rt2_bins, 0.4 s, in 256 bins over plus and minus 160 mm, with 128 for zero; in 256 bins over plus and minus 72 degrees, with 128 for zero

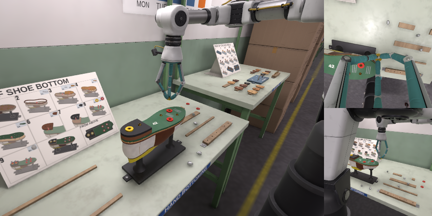R 505 -105 208, 0 0 -100, -57 -82 0, 11, tips 0 -10 198, 11 6 199, -11 6 199. Base. Camera 242 495 482, 39 -80 -45, -89 -46 5

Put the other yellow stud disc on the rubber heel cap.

0 126 199 145 128 128 128 255 128 128 128 128 128 128 128 128 128 128 128 128
